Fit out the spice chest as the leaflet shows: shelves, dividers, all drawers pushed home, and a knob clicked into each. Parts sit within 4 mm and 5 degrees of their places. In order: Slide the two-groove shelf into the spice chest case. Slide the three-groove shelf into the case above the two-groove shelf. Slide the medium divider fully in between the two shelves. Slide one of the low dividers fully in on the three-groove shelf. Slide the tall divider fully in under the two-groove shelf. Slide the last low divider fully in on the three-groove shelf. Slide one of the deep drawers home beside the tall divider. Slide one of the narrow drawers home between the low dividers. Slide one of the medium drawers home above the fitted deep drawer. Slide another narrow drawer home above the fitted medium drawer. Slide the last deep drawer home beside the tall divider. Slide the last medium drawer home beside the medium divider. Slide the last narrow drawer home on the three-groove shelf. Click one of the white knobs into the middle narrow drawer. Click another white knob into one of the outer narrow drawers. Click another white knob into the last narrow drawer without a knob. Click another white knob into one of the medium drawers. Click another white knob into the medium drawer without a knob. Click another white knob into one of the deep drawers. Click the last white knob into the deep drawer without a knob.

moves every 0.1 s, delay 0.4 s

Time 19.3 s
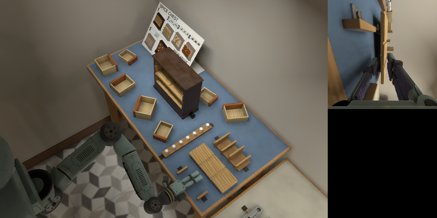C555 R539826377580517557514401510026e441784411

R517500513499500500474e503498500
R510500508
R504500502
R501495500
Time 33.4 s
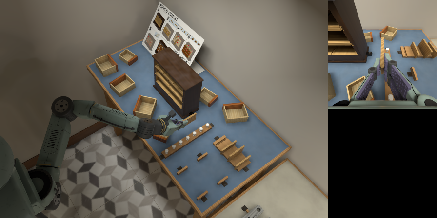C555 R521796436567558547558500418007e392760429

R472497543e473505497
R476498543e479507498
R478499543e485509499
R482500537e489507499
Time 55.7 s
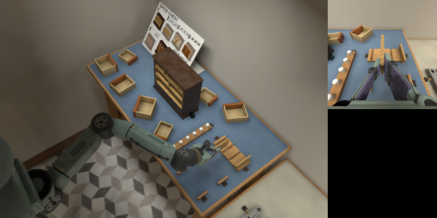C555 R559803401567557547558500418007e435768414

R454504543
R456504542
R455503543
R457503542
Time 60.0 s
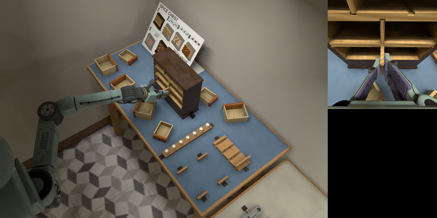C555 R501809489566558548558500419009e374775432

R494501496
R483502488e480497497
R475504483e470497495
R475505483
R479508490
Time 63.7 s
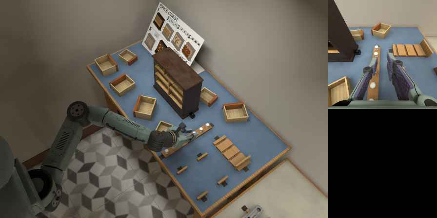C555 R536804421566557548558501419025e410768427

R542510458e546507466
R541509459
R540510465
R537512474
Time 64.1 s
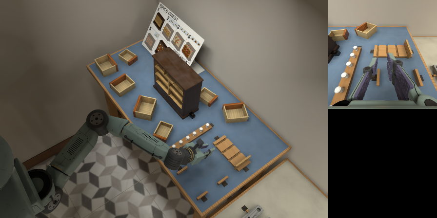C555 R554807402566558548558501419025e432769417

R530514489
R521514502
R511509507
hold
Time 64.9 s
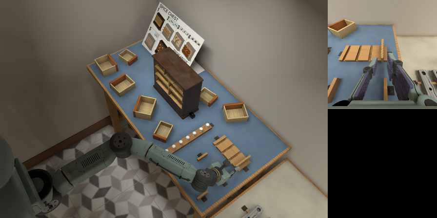C555 R579816385566558548558501419025e457777394

R506504504
R512509509
R516514511
R516515511
R516514512
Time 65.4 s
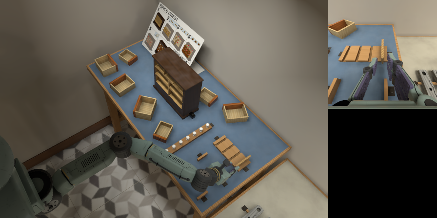C555 R579816385566557548558501419025e457778394

R515513511500500499475
R509508507
hold
hold
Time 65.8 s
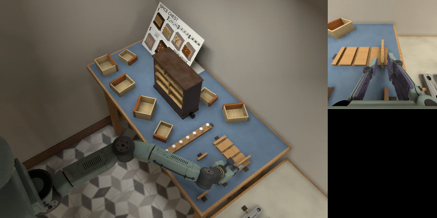C555 R585821390566558548558501419025e459781390

hold
hold
hold
hold
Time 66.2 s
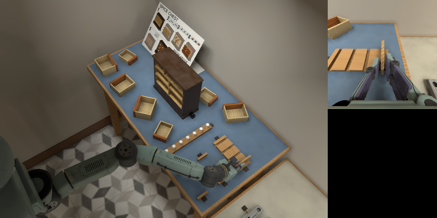C555 R589824393567557548558500419011e462784387

hold
R500498500
R500494500
R500484500e499489500
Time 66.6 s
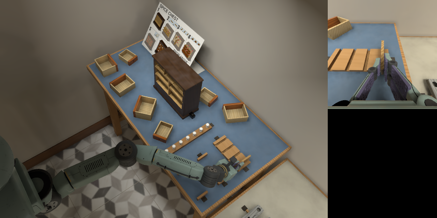C555 R589824393567557548558500419007e461784387

R498475499e497484502
R487470497e491481512
R475472495e482480523
R462473493
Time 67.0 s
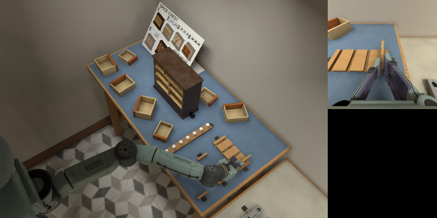C555 R589823393567557548558500419007e461784387

R453473494
R448474502
R448475512
R451478525e458482533
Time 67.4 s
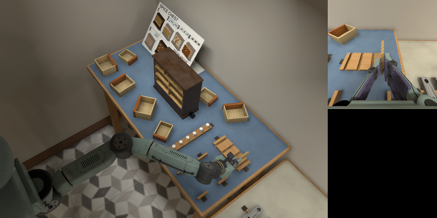C555 R582811391567557548558500419007e458776392

R454480535e453484532
R455481540e450487530
R456481542e449490527
R456482542e448492523
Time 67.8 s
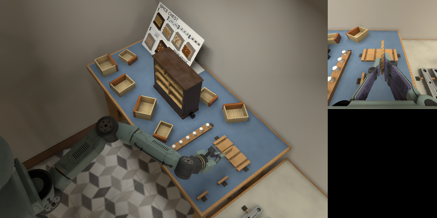C555 R560800393567557548558500418007e443768407

R456482542e447494520
R456481542e446494516
R456481542
R456482544
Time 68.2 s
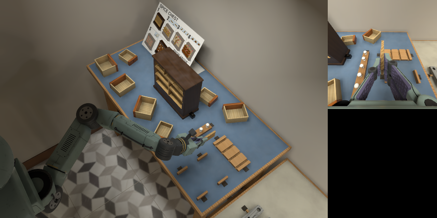C555 R541791410567557548558500419007e422762420

R458484543
R460486545
R464488545e458505502
R470491544e466504500
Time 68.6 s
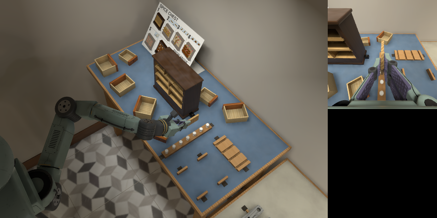C555 R523784428567557548558500419007e400760428

R474495543e472505499
R477497543
R478498544
R482499539
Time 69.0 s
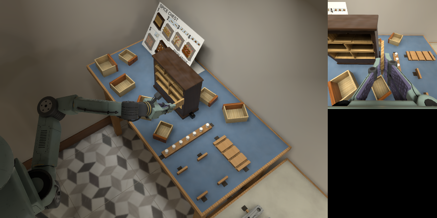C555 R506778447567557548558500419007e380762430

R486500533
R493500517
R497500506
hold
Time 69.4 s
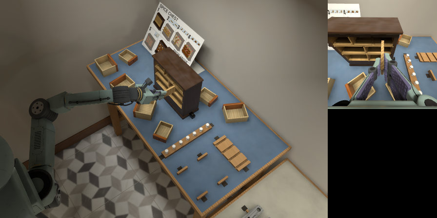C555 R498777463567557548558500419007e370765430

hold
hold
hold
hold
R501500500
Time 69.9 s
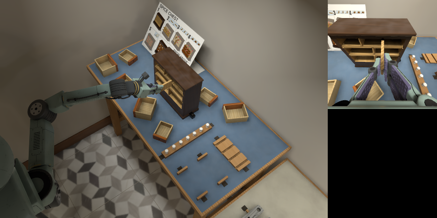C555 R494777472567557548558500419007e367768430

R503500501
R505501503
R507500505
R508500506
R508500505
R506500504
R503500502
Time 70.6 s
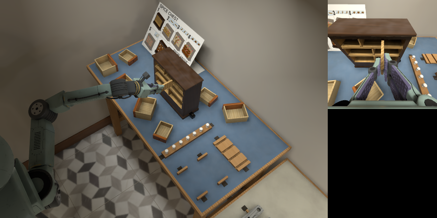C555 R495777472567557548558500419007e369768430

hold
hold
R508500506
R517500512
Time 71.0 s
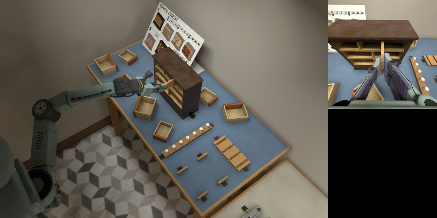C555 R498777474567557548558500419007e372768431

R521500514
R518500512500499500511
R511500508
hold
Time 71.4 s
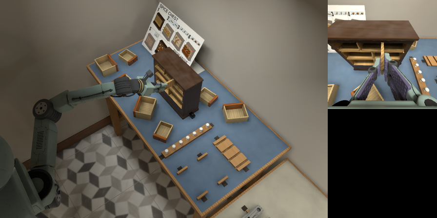C555 R499777475567557548558500419007e374768431

R499500501501500500500
R497500498
R488502491e485497499
R478505485e472498498
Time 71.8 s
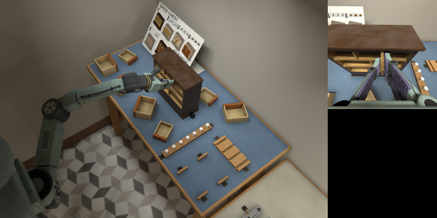C555 R507777480566558548559500419012e382768431

R474507483
R476510485
R482513496499501500500
R490514508
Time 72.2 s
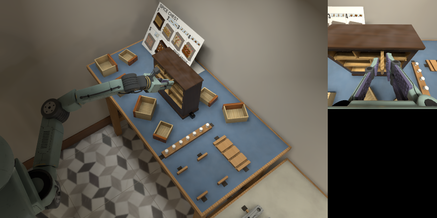C555 R505777479566557548559501419018e380768431

R504510515499501501500
R517504517
R523501516
R522500516
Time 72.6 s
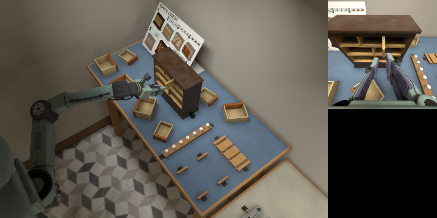C555 R495781474566557548559500419018e368770431

R517499512
R512499508
R507500505e508497500
R505500504
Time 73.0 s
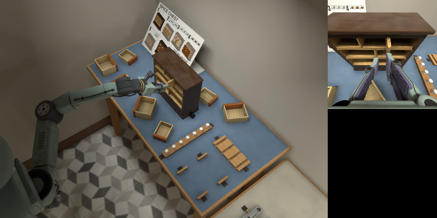C555 R499784480566558547558500418018e375772432

hold
hold
hold
R489498492500500499507
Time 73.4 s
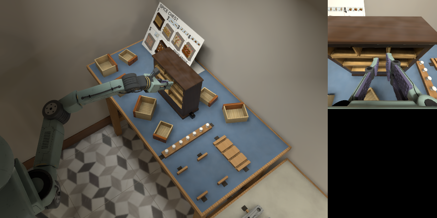C555 R506784485566558547558500418018e381772432

R475497482500499500518
R463500473497497502500e465494496
R458503467493495505500e464488493
R454509463488491508500e468484491
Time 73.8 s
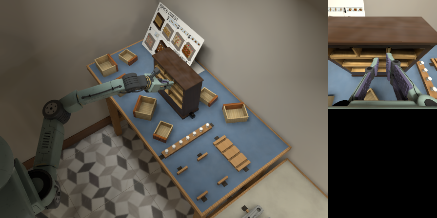C555 R506784485567558547558500418018e382772432

R453514460485488510500e475483491
R452515458484488512500e479484491
R450515457482487512500e480484490
R451515458482487512500e481486490
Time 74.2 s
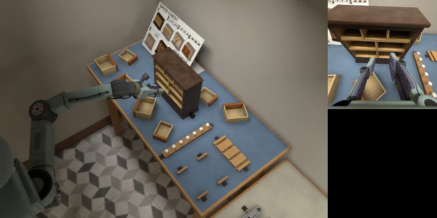C555 R492784475563562547561498421036e368769430

R451515457482487513500e482487490
R451515457483487513500e483489490
R451515458483487512500e482492490
R451515458483487512500e481494490
